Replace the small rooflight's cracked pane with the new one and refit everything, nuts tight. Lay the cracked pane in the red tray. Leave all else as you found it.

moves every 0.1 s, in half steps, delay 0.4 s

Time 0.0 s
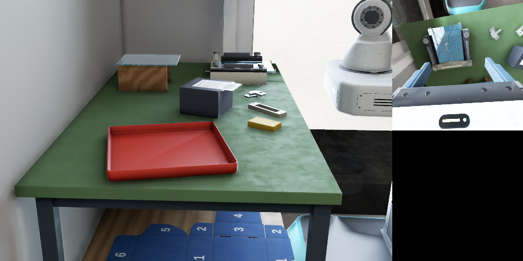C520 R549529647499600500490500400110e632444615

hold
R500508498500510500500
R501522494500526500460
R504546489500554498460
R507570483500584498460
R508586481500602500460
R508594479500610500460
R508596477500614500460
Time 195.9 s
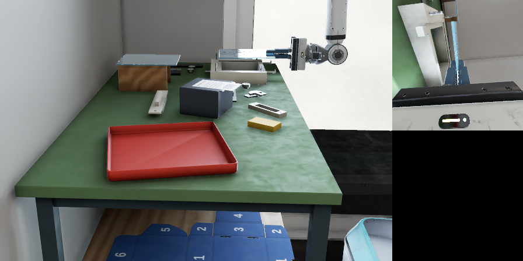C520 R561581660400501504499400500003e622488656

R500486500
R500472500
R502450500
R500436500
R497426493
R494430478
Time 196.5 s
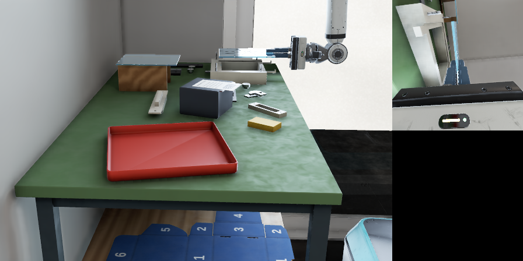C520 R560579660400501504499400500003e622487656

R487448451
R478470421
R469486396500498500500
R467494382
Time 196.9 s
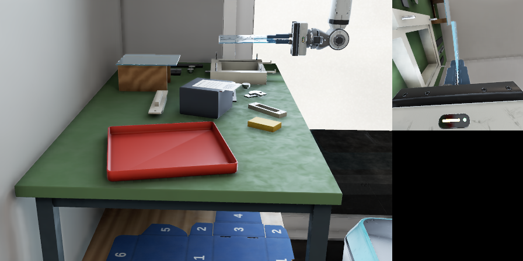C520 R560566659400501504499400500003e629476650

R467498376500496500500
R467500376500496498500
R466498378500496498500
R466496378500496500500
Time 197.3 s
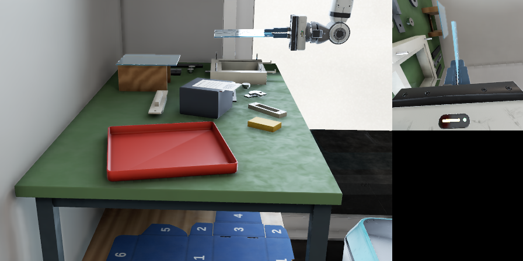C520 R555561641400502504498400500003e629469636

R467498376500496500500
R467500376500496498500
R467498376
R466498378500498500500
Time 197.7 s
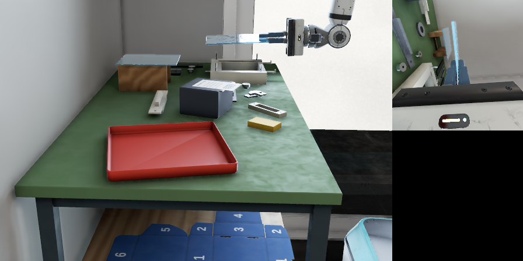C520 R548561615400504502496400500003e625468615

R466498378502496500500
R466498378500496500500
R466498378500496500500
R467498376500498498500
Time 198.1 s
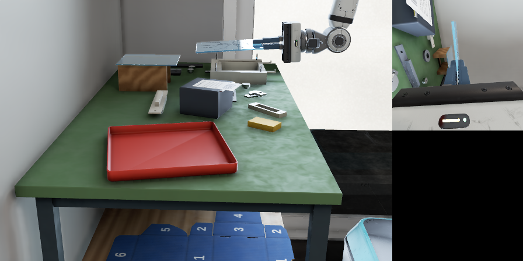C520 R540561589400506501494400500003e625469597

R466498378500498498500
R466498378500496500500
R466500378500496500500
R466498378
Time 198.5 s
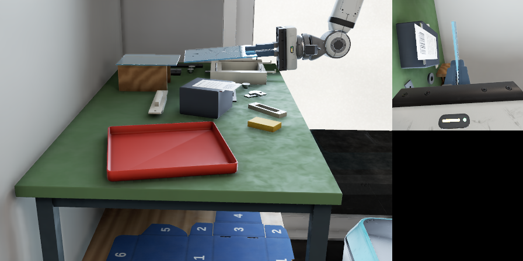C520 R533561563400508499492400500003e626472581

R467498376500498500500
R466498378500496500500
R466498378500496500500
R466498380500498500500
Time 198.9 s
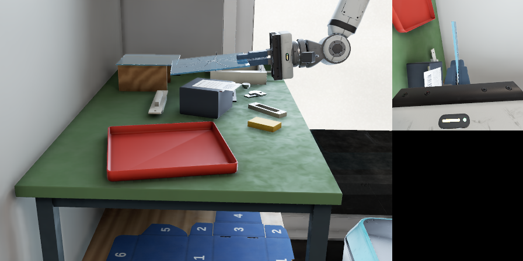C520 R526562540401510498490401500003e627478568

R467498384500498500500
R469498394500496500500
R478496421
R485496450
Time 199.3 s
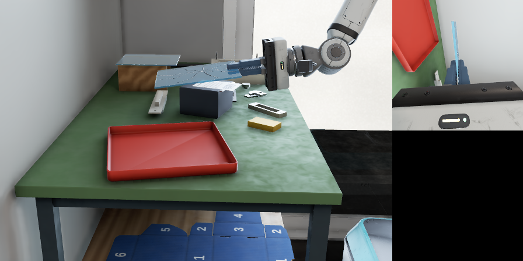C520 R518562511401512496488401500003e626487556

R492496478502500502500
hold
hold
hold
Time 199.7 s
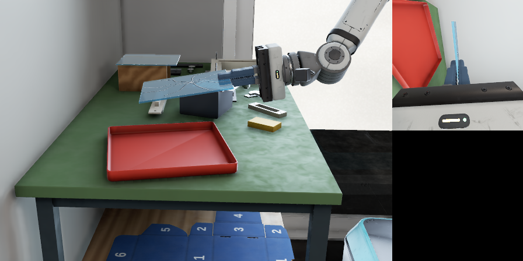C520 R512562490401514495486401500003e625500547

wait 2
R500496502
hold
R500496502
hold
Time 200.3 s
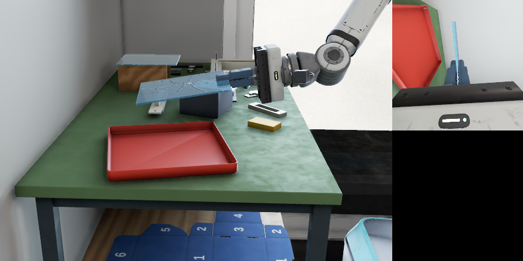C520 R512562489401514495486401499003e625502545

hold
B503500500
B512500500
B523500500
B529500500
B530500500
B525500499
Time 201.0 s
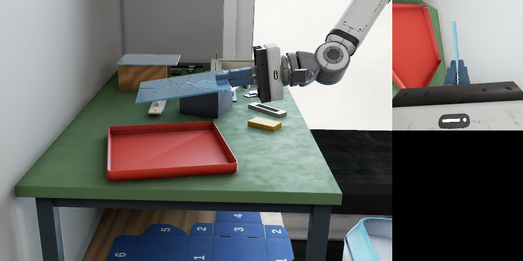C520 R511561489401514495486401499003e624502546

B514500499
hold
hold
hold
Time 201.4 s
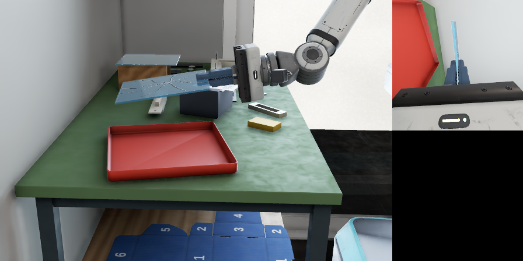C520 R500562490401514495486401499003e614502547

hold
hold
hold
hold
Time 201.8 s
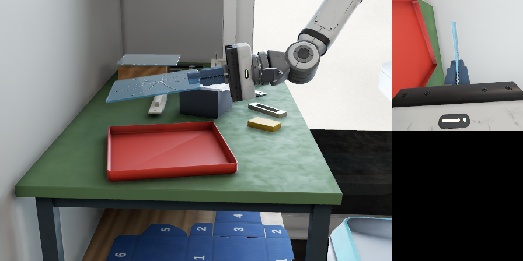C520 R497561490401514495486401499003e610502547

R502506500500500498500 B500500500
R502516500500500492500
R502532500501500484500
R502546500501500476500
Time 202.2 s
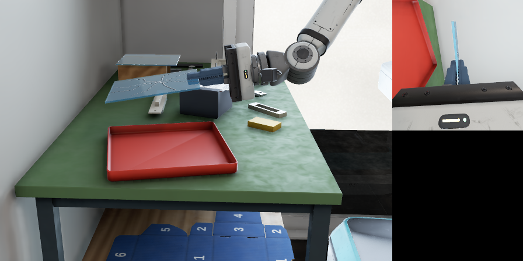C520 R497561490401514495486401499003e610502547

R504552499501500474500
R504548499501500474500
R504536499502500480500
R502520498500500488500
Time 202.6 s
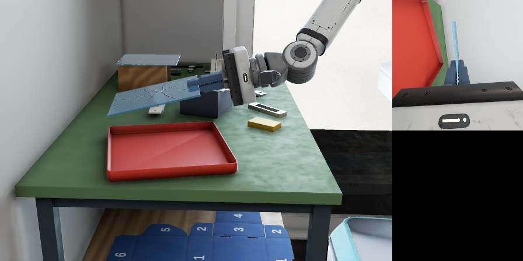C520 R497567490403524495477403499003e610502547

R500508500
R500502500
hold
hold
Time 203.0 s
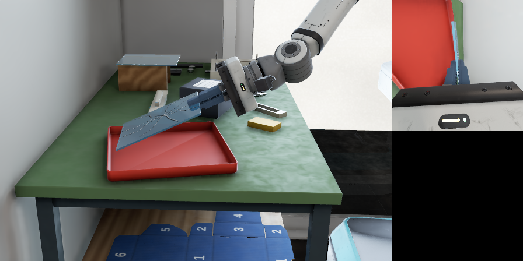C520 R498576490409541495459409498003e609504547

hold
hold
R500498500
R500502500
R500508500
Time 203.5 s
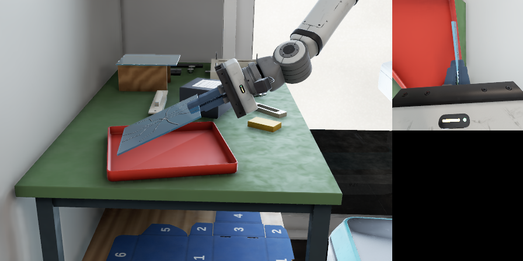C520 R498577490409542495458409498003e608504547

R502510500
R502508500
R502508500
R500508500
R500508500
R500506500
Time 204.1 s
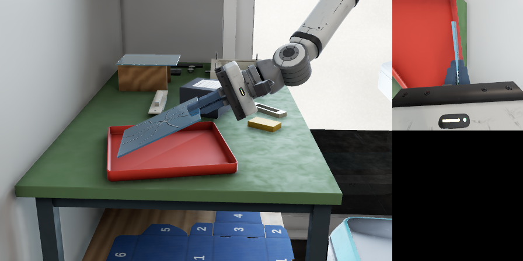C520 R497579490409542495458409498003e608505547

R500506500
R500508500
R500508500
R502498500
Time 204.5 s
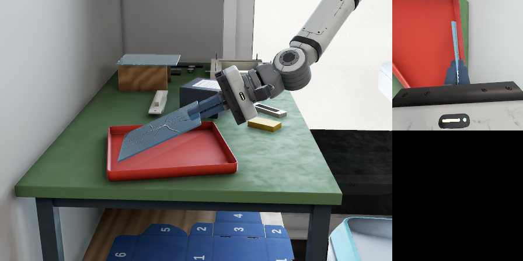C520 R498581490409542495458409498003e608507547

hold
hold
hold
hold
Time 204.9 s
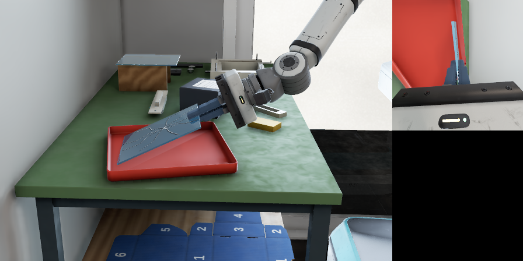C520 R497583490409541495459409498003e607508546

hold
R500498500500500498537
hold
hold
hold
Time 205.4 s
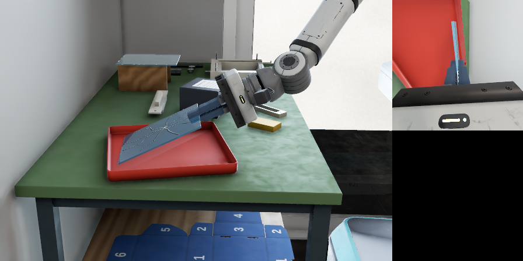C520 R498583490409542495458409498003e607508546

hold
hold
hold
R502504500500500498500
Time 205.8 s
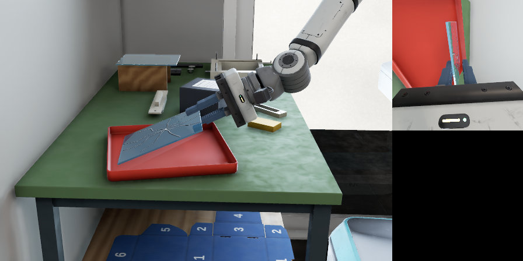C520 R498583490410543495457410498019e607508546

R504510501501500496500
R506518501501500492500
R506528501501502486500
R506534501502502480500
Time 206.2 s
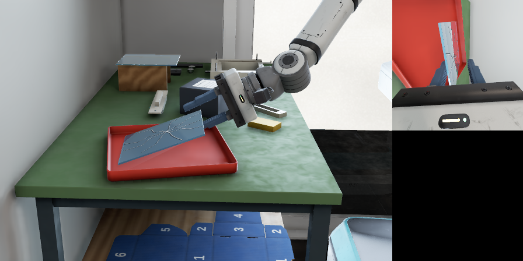C520 R497583490410542495458409498040e607508546

R506534501503500476500
R504528501501500472500
R502522502500500467500
R500516502502500466500
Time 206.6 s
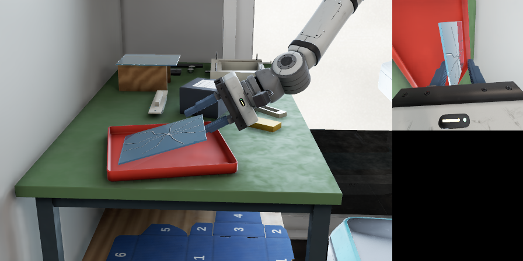C520 R498587490412548496452412498040e607509546

R502510500502500466500
R504506499502500468500
R506504499501500472500
R510504500500500480500
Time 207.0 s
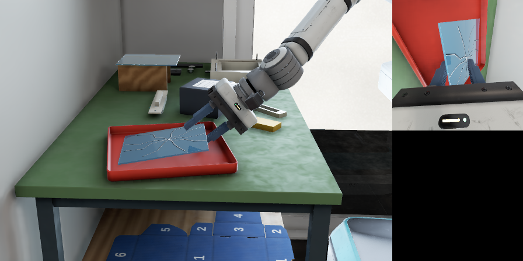C520 R499593490424565497436424497040e605512547

R514502501500500490500
R516500501
R516498501
R512498500
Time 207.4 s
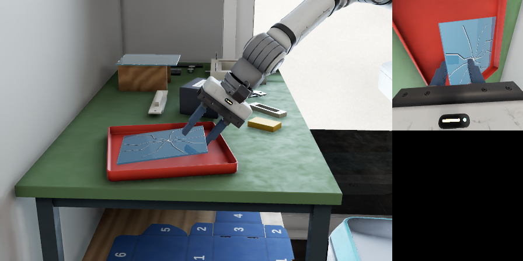C520 R500595490440580498420440496040e601517548

R510498502
hold
hold
hold
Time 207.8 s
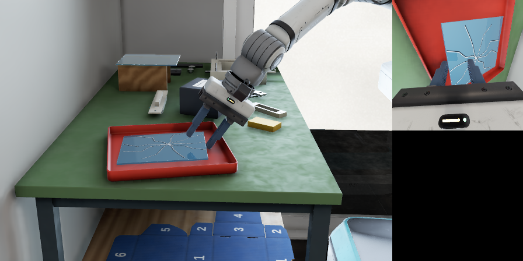C520 R502595490444583498417444496040e602516548

hold
hold
R500500498
hold
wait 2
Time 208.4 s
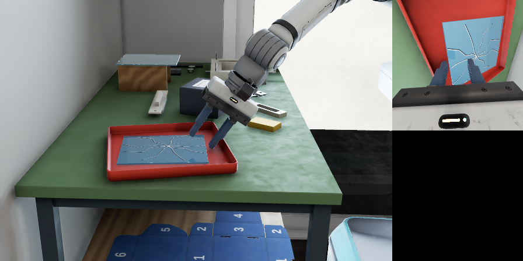C520 R504595491444583498417444496040e603514548

R506494501
R510484500
R514466501499498504500
R516452501500498512484
R510436502499500524500
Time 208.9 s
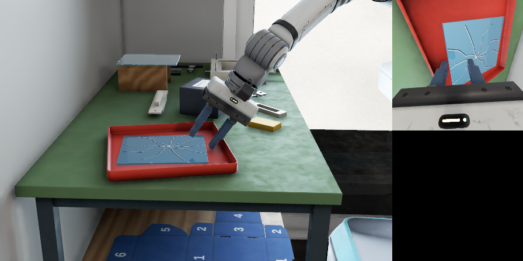C520 R504595490444583498417444496040e603514548

R502426500498500534500
R495426503496500540500
R494428509498500542500
R493432517498500540500
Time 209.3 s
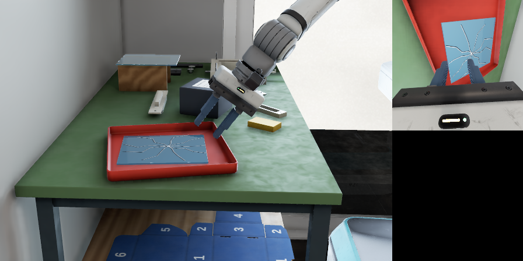C520 R506589491441581497420441496039e605507549

R492438531499500536500
R489454559498502530500
R488468587497502524500
R485482613499502516500
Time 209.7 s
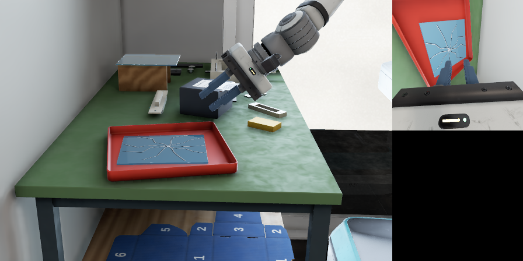C520 R506572492419559496442419497024e612495550

R484492627500502512500
R485496632500504510500
R485498634500504510500
R485496634500504508500
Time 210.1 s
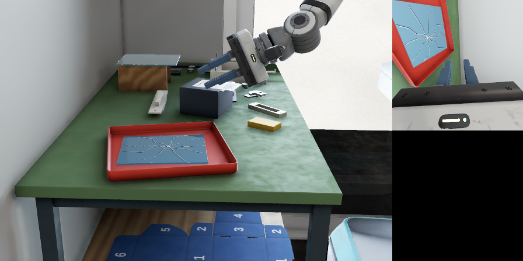C520 R504564506409541496459409498024e614486556

R485498634499502508500
R487496632498502510500
R487498632500504510500
R485496632500504508500
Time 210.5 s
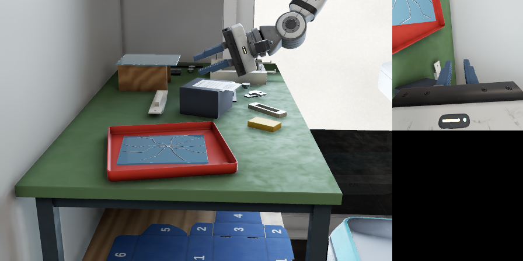C520 R501563534406534498466406499024e612479569

R485496632500504508500
R487498634500502510500
R487498634500502510500
R485498634500504508500
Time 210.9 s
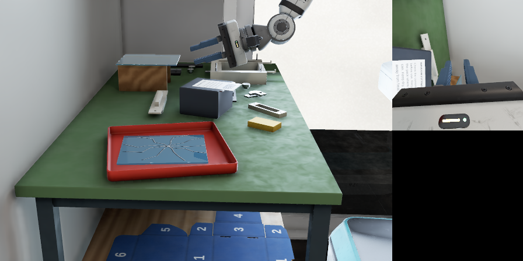C520 R498563562404528500472404500024e609475582

R485498632500504508500
R486500626500504508500
R488504618500502508500
R491516590500502508500
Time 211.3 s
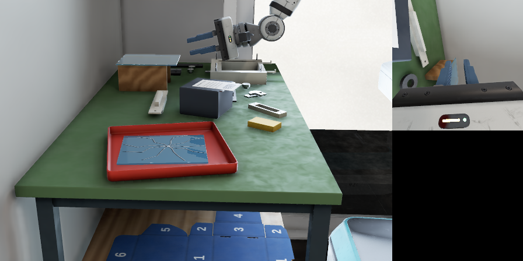C520 R495562591402521501479402500024e605474597

R495530558
R497534526
R500526510
hold
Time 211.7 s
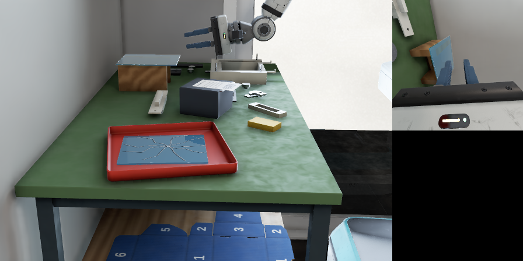C520 R492562616401516503484401500024e602476611

R500504498
hold
hold
R498508500
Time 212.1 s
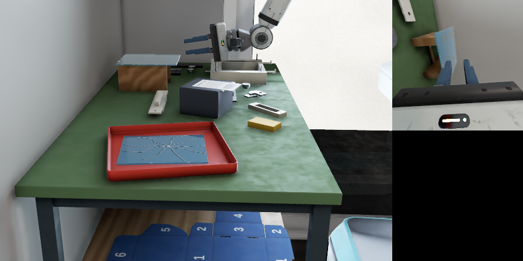C520 R492569622401514504486401500024e598481616

R496520501
R492536500
R488542500
R482538501
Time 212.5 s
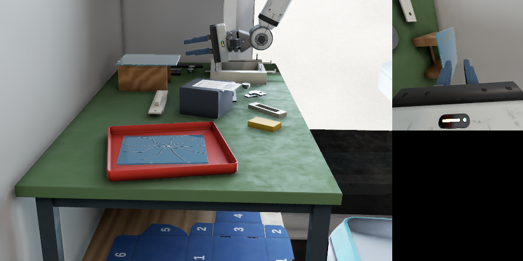C520 R492569622401514504486401500024e597481616

R473526501
R467516502
R467510502
R473504501
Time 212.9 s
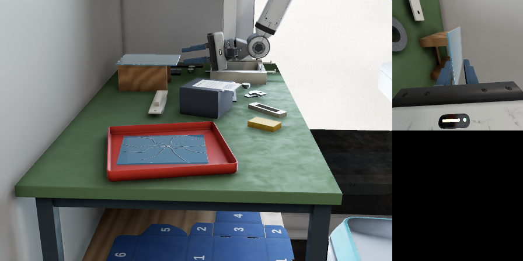C520 R489576622401514504486401500024e594487616

R484500501
R492492500
R498488500
R500478500
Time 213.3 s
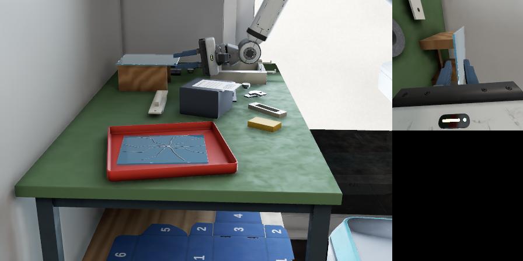C520 R483580622401514504486401500024e590492617

R500472500
R498474500
R498482500
R500490500500500502500
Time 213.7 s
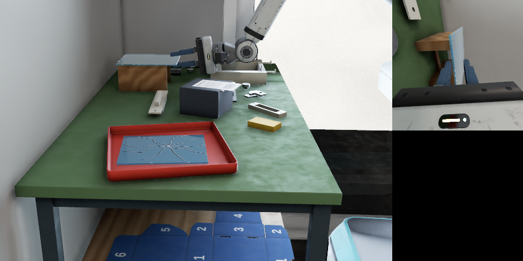C520 R481578622401514504486401500024e590493617

hold
hold
R500498500500500500476
hold
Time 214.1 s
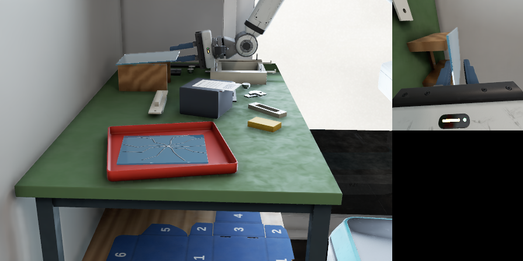C520 R481574622401514504486401500024e591490616

hold
hold
hold
hold
hold
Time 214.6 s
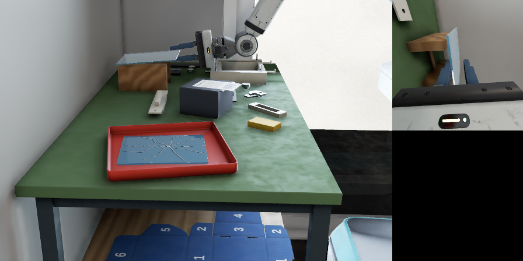C520 R481574622401514504486401500024e591490616

hold
hold
hold
R500494500
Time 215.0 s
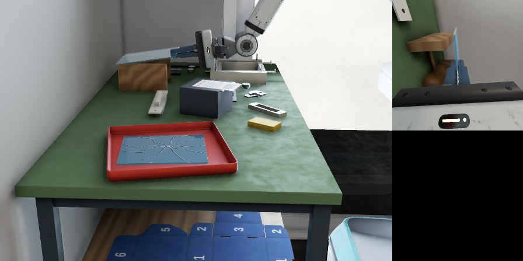C520 R481574622401514504486401500003e592490616

R500488500
R500476500499500504500
R502462500500500510500
R500452500501500516500
R500446500502500521500
R500456500501500518500
R500470500502500513500
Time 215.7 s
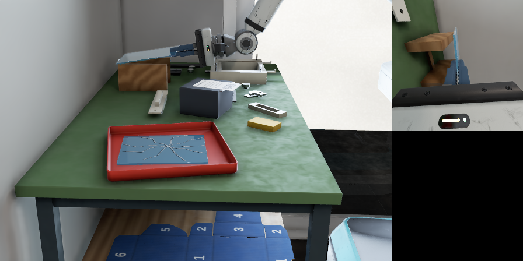C520 R481572622401514504486401501003e592488616

R500484500500500508500
hold
hold
B499500500
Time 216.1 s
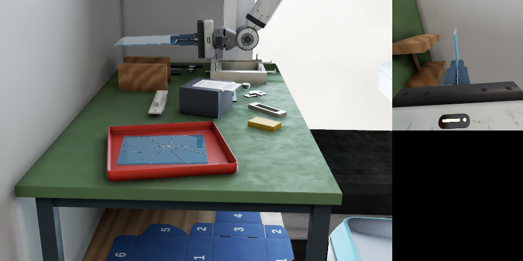C520 R481563622400504504496400500003e594486616

B491500500
B478500500
R506492499501500504500 B467500501
B465500501
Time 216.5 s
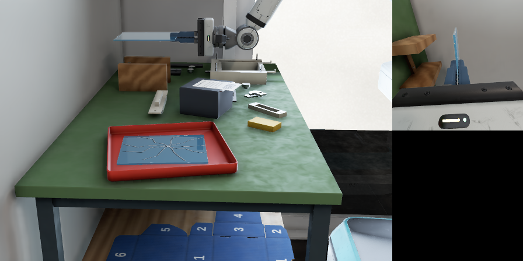C520 R481561622400500504500400500003e594486616

B473500501
B487500501
hold
hold
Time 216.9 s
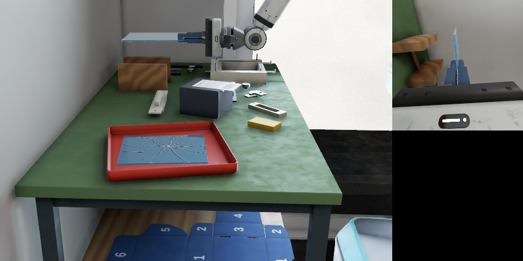C520 R489561621400500504500400500003e602486615

hold
hold
hold
hold
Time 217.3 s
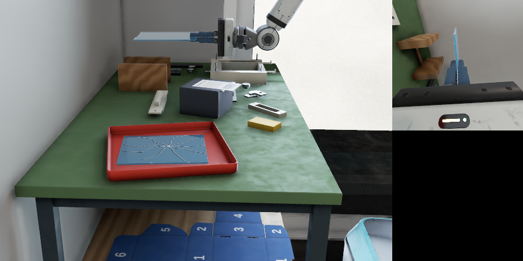C520 R496561621400500504500400500003e609486615

hold
R517498507 B500500500
R535498517
R563496534
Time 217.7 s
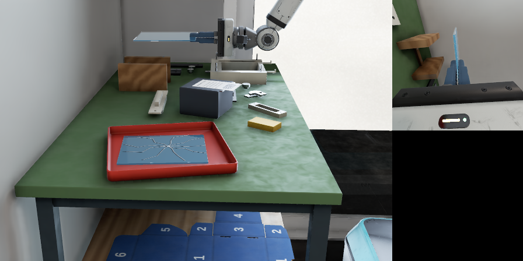C520 R496561621400500504500400500003e609486615

R585494547
R603496556
R611496560
R613496560
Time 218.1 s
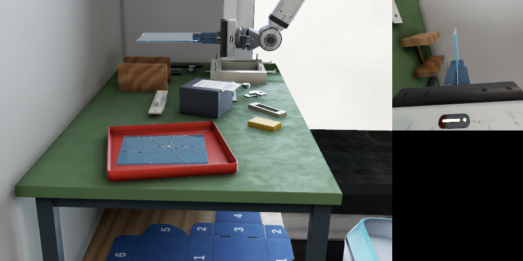C520 R499561622400500504500400500003e610485616

R611496560
R611498560
R611498560
R609498557
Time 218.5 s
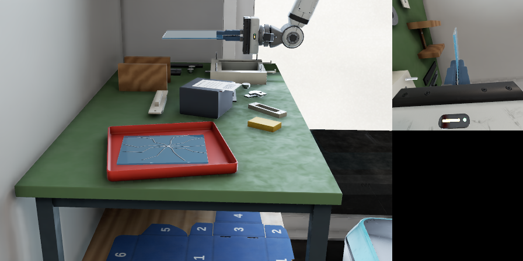C520 R519561633400500504500400500003e617477623

R604502554
R581516544
R555532531
R528548515
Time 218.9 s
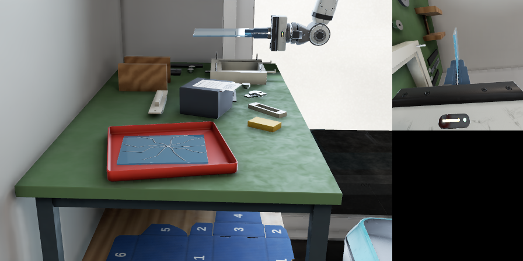C520 R543561645400500504500400500003e626472634

R511560506
R502562500
R500558500
R502542500
